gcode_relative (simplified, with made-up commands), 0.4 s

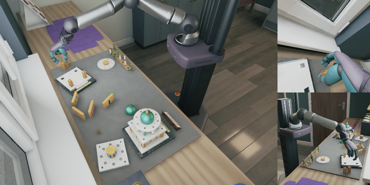R 806 -97 119, 0 2 -100, 97 -23 -1, 34, tips 15 22 125, 24 71 126, 6 71 125, -10 40 66, -22 39 59. Base. Camera 603 901 798, -18 -66 -73, -96 27 -1

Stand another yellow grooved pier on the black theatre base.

G91 G1 X8.4 Y-40.5 Z-19.6 A-0.4 B0.3 C-11.1 S34.1
